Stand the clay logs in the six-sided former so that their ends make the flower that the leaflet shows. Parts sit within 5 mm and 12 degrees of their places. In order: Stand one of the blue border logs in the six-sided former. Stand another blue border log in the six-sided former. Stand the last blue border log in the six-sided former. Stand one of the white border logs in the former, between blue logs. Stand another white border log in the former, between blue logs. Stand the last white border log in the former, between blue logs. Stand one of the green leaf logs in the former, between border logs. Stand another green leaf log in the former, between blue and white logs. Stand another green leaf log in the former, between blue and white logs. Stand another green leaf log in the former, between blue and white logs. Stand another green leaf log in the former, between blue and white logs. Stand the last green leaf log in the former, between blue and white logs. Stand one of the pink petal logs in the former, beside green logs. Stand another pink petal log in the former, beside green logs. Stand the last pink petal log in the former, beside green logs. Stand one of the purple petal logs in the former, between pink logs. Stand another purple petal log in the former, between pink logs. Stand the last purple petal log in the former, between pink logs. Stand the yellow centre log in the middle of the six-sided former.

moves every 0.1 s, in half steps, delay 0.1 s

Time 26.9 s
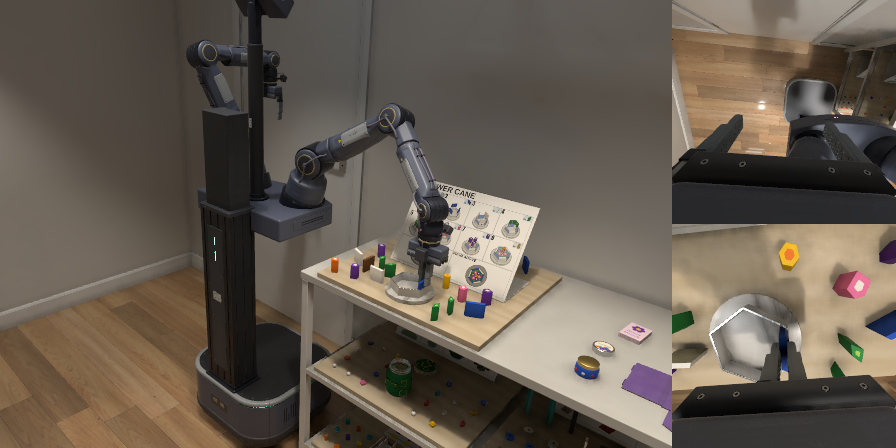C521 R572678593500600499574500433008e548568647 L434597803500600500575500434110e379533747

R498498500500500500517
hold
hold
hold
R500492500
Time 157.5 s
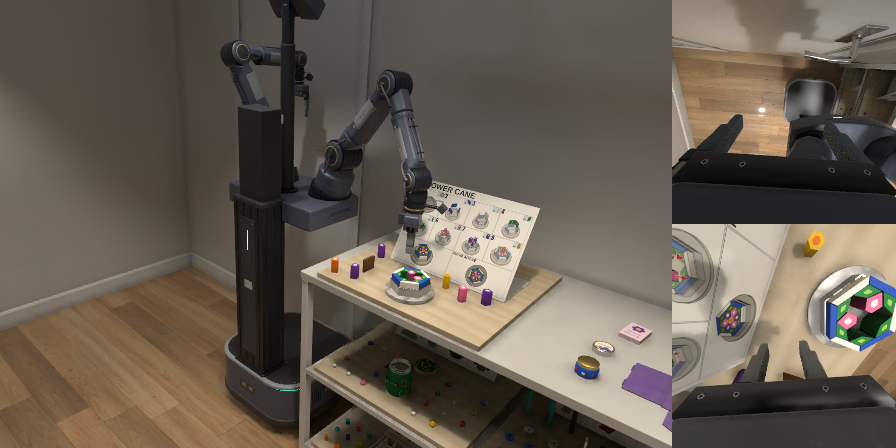C521 R564668630499600500474499403040e546545671 L459597828500600500574500432110e404533772

B471504492
B464505490
B457507488
B450508486
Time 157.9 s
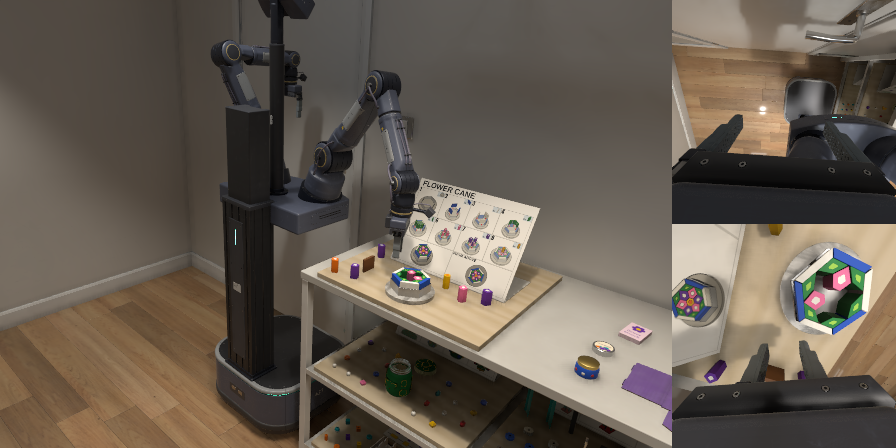C521 R552668620499600500472499404040e537545663 L452597820500600500572500431110e397533766

B443509484
B438510483
B434511482
B433511481
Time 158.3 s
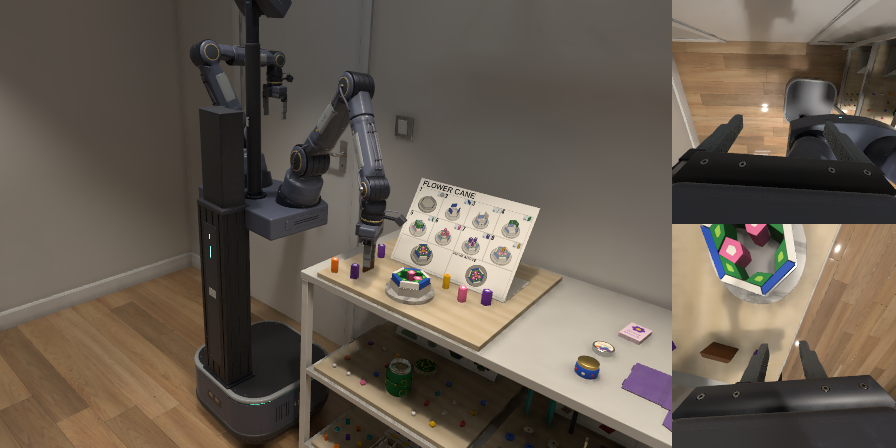C521 R527668601499600500467500405040e515545645 L436597805500600500569500427110e380533755

B429512480
B426512479
B427512479
B428512480
